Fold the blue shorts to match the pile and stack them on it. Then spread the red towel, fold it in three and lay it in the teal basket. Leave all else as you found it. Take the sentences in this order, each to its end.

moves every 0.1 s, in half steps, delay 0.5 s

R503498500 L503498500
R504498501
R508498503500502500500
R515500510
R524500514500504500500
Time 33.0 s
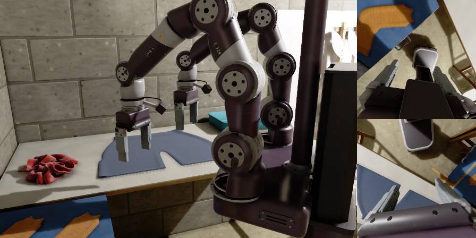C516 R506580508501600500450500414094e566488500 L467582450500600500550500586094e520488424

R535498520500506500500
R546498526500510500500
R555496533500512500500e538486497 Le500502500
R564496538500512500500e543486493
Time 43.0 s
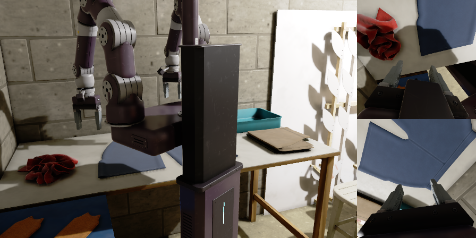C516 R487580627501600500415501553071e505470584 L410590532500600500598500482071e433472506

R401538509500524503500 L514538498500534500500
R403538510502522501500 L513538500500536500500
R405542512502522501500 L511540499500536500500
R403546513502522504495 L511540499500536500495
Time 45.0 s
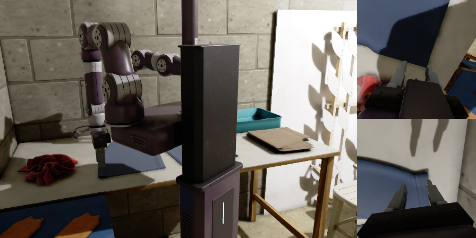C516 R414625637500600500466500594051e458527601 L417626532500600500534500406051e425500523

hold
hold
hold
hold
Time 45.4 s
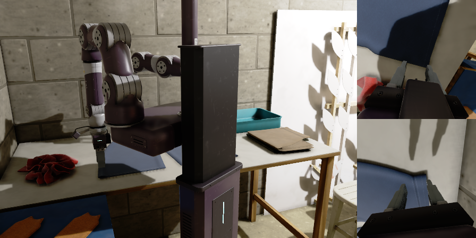C516 R413626637500600500467500594051e458528601 L417626532500600500533500406051e425500523

R502496497 L502498497
hold
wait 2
R501508498 L501510498
R501522496 L501522498
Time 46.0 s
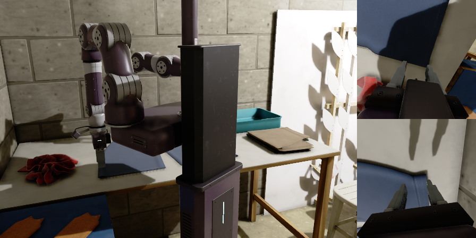C516 R413626637500600500467500594051e458528601 L417626532500600500534500406051e425500523

R501534493 L501532498
R499538492 L500536497
R499534492 L502536494
R501526493 L501528496
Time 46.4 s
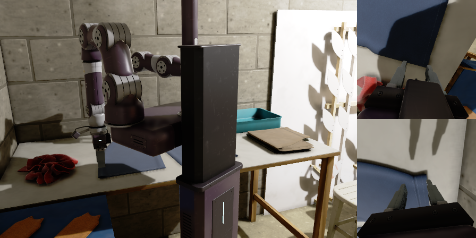C516 R413626637500600500466500594051e457529601 L417627532500600500534500406051e424500523

R501514496 L501514496
L501504498500500500497
R502498497500500500497
R502498497500500500509
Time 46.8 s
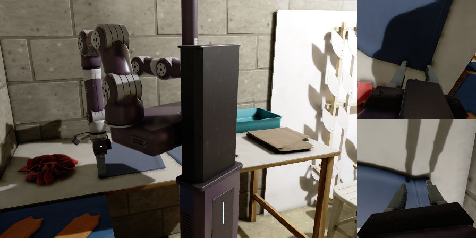C516 R413634635500600500467500594051e457535600 L417634531500600500534500406051e422507526

hold
hold
hold
R503498500 L501498498502500501503
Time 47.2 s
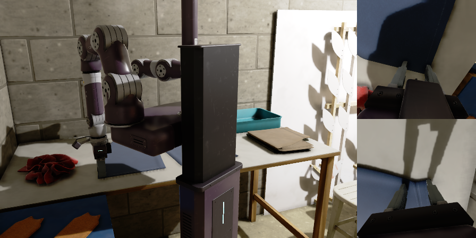C516 R413636635500600500467500594048e456536600 L417636531500600500534500406048e422509526

hold
L501500498500500500500
L501500498500500500497
R501500498
R501502498 L501502498
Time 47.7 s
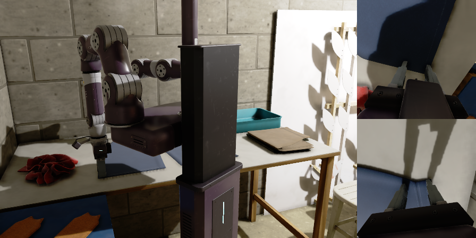C516 R413636635500600500467500594050e456536600 L417636531500600500534500406051e422509526

R501504498
R501504498
R501504498
R501504498 L501502498500500500503
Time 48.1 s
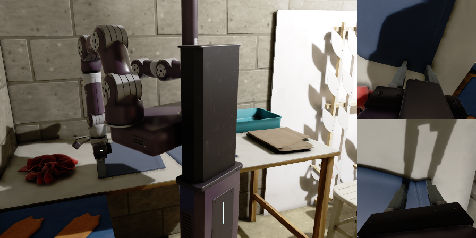C516 R413636635500600500467500594050e456536600 L417636531500600500534500406048e422509526

R501506498 L501504498
R501504498
hold
hold
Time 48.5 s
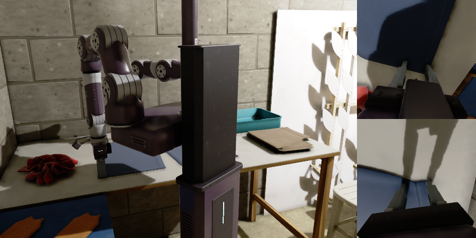C516 R413637635500600500467500594050e456537600 L417636531500600500534500406048e421509526

hold
hold
R501504498500500500494 L501502498500500500493
hold
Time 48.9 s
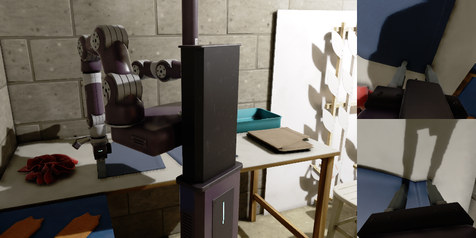C516 R413637635500600500467500594050e456538600 L417636531500600500534500406050e421510526

R501504498499500502494
L501504498
hold
hold
hold
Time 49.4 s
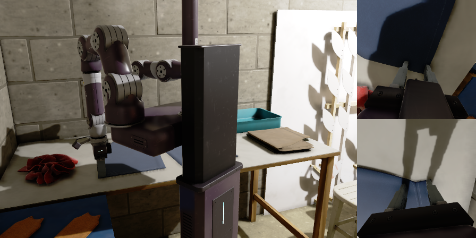C516 R413637635500600500467500594050e456538600 L417636531500600500534500406044e421510526

L501502498
R501504498500500500493 L501502498500500500494
L501504498
hold
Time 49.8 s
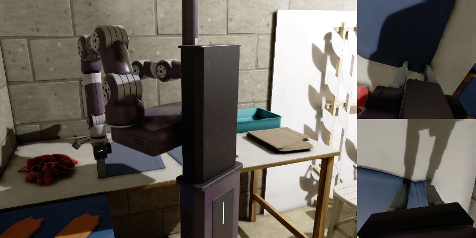C516 R413637635500600500467500594045e456538601 L417636531500600500534500406044e421510526

hold
R501504498500500500494 L501504498500500500493
hold
L501502498
hold
R502504497498500499493 L501504498500500500494
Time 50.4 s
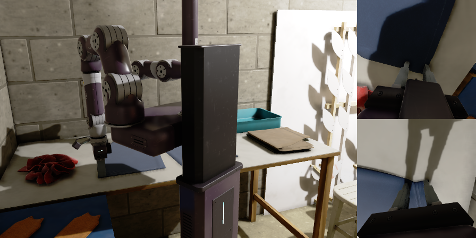C516 R413637635500600500466500594038e456538600 L417636531500600500534500406038e421510526

hold
hold
hold
R501504498500500500493 L501504498500500500493
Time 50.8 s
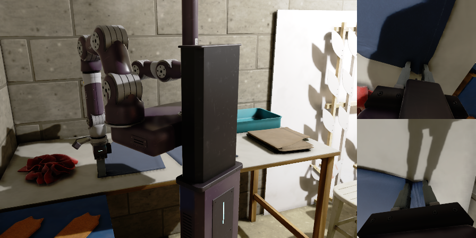C516 R413637635500600500466500594033e456538600 L417636531500600500534500406032e421510526

hold
hold
hold
R501506498500500500493 L501502498500500500494
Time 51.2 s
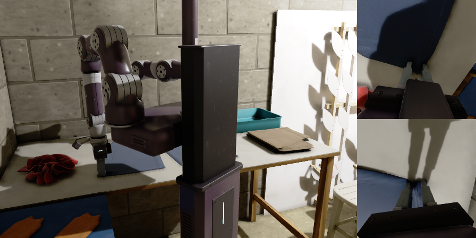C516 R413637635500600500466500594026e456538600 L417636531500600500534500406026e421510526

hold
L502504497
R503504500
R503504500500500500494 L502504497500500500494
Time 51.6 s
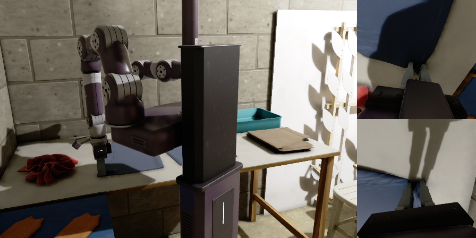C516 R413637635500600500466500594021e456538600 L417636531500600500534500406020e421510526

hold
R501504498
L502504497
R501504498500500500495 L502504497498500499495
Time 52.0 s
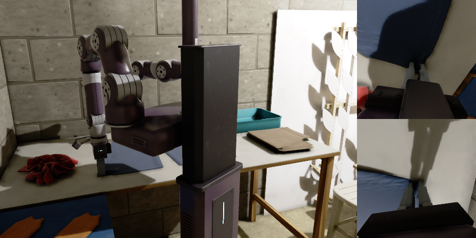C516 R413637635500600500466500594015e456538600 L417636531500600500534500406014e421510526

R501506498500500500495
hold
R502504501 L502504497
hold
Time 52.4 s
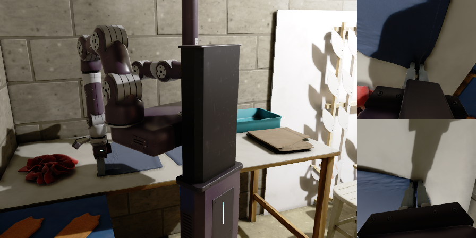C516 R413637635500600500466500594011e456538600 L417636531500600501534501406011e421509526

hold
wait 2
L502504497
hold
hold
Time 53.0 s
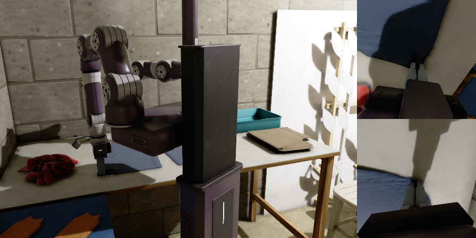C516 R413637635501600499466501594006e456538600 L417636532500600501534500406008e421509527

hold
hold
L504502495
hold
L502504497
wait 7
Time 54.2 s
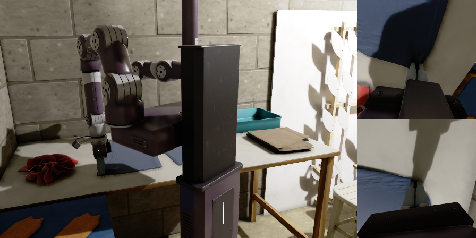C516 R413637635501600499466501594006e456538600 L417636532500600501534500406008e421509527

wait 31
R503502500500502503500 L504500495
R503500500 L505494497
R503494500499500504490 L508488499
R504488501499500507500 L511480499
R506480502497500510500 L516468500
R506472502497500513500 L518460499500500500490
R509468502496500515500 L523454500
R510464503495502516500 L526452503
R511464506495502516500 L531450506e533454493
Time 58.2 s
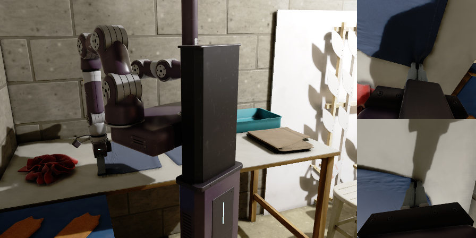C516 R413637635498600499466501594005e457535601 L418634532500600501534500406006e422506526

R512464507496500518500 L532450508
R513464505495500519500 L535452507
R515466507494500518500e518478509 L536454506e527456508
R515468507495500516500e529474512 L535454507498500499500e532458498
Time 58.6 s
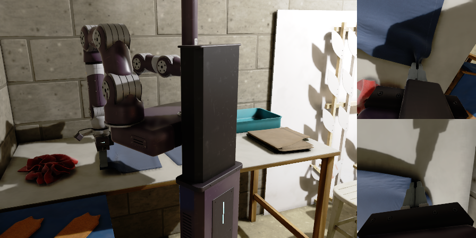C516 R415632635489599496466500594005e460527603 L421625533500600501534501406005e427497526

R515466507495500516500 L535454507e535460487
R518466506495502519500 L537454508
R518466506495502519500 L538454510498502499500
R519468508495500516500 L538456510
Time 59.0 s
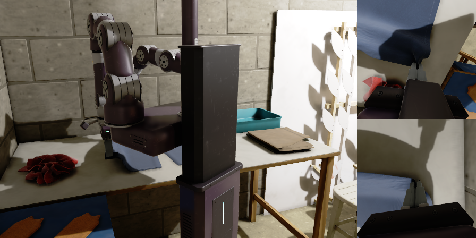C516 R417625635477597492466500594005e466519606 L428615535499600501534501406005e434488525

R519468508495500516500 L539458512498500499500
R519470508495500516500 L539460512
R519470508495500516500 L541462512
R521474506495500516500 L540466511
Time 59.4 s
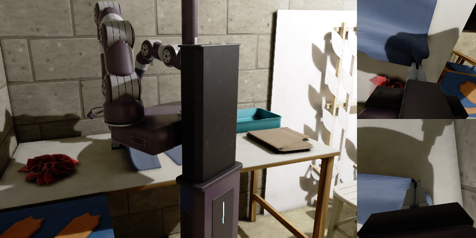C516 R420619637466593488467500594005e472513608 L435606538500600501534501406005e442480521

R518476506496502515500 L535470510
R515480507497502510500 L528476507
R511484506498500509500 L522480504
R506488502499500507500 L514486501
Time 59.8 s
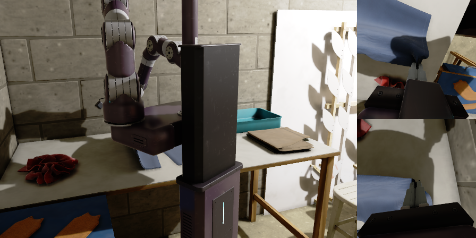C516 R424613638455588484466500594005e478509610 L443597541499600500534500406005e449474515

R504492501 L509492502
hold
hold
R500496500
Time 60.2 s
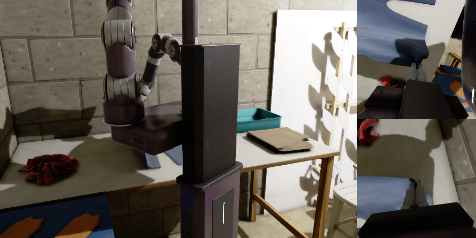C516 R428609639448583482467500594005e482508612 L450591543500600500534500406005e453471512

hold
hold
hold
hold
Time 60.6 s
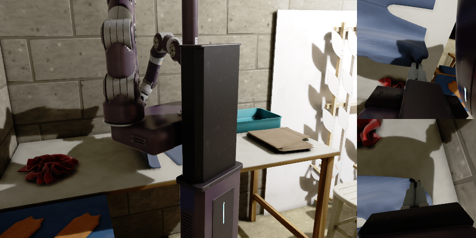C516 R428608640446582481467499594005e483507612 L451590544500600500534500406005e453471512

B497495502
B492485505
R503498500499500502500 B486473508
R509496502 B480463511
B476455514
B473448517
B470443518
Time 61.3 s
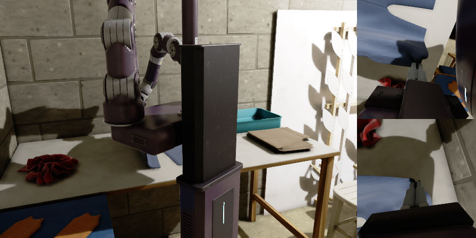C516 R429608640446582481466499594005e485507613 L452590544500600500534500406005e456471512

B469441519
B469441519
B470442518
B472446516
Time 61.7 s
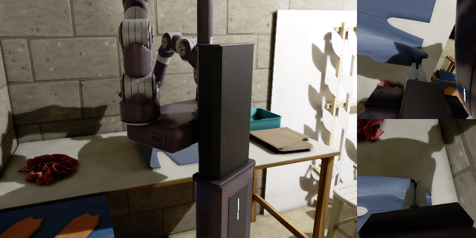C516 R442608643446581479463500593005e500507619 L468590548500600500537500407005e475471517

B475453515
B479461512
B484471509
B490481506
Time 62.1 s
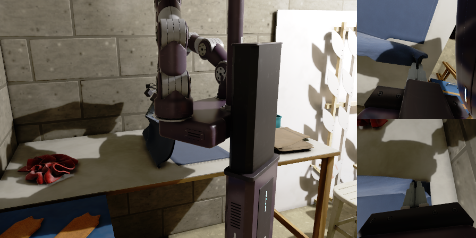C516 R461608649447581476458500591005e520507629 L492590556500600500542500409005e500471525

hold
hold
hold
hold
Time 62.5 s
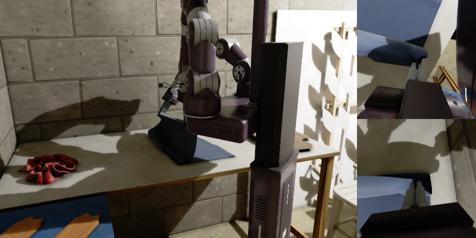C516 R475608655448581474454500589005e533507635 L511590563500600500546500411005e518471532

hold
hold
hold
hold
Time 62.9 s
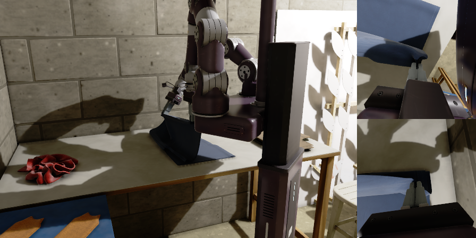C516 R477608656449582473454500589005e535507636 L513590564500600500546500411005e520471532

hold
hold
hold
hold
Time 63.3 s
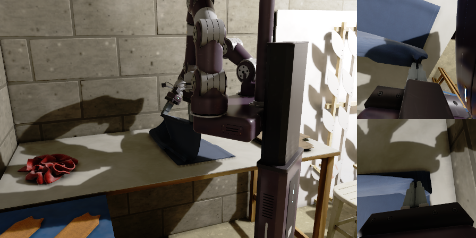C516 R477608656448581473454500589005e535507636 L513590564500600500546500411005e520471532

hold
L500498497
R497498498 L497498498 B499499500
R495498496 L495498496 B498498500
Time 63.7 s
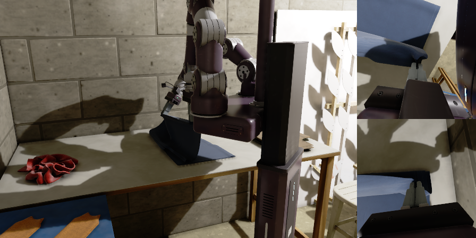C516 R477608656449582473454500589005e535507636 L513590564500600500546500411005e520471532

R494498498 L494498495 B497497501
R494496498 L492498497 B496496501
R490496497 L490500497 B495495501
R487498497 L487500495 B494494501
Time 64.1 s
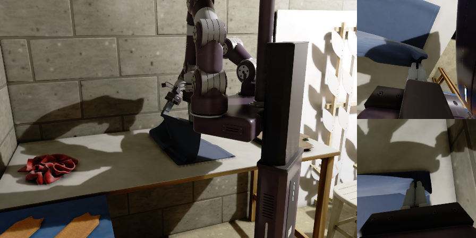C516 R477608656449582473454500589005e535508636 L513590564500600500546500411005e520471532

R484498498 L484498495 B494493502
R482498496500502500500 L481498495500502500500 B493492502
R481498495 L479498494 B492492502
R480498497 L478498493 B491491502
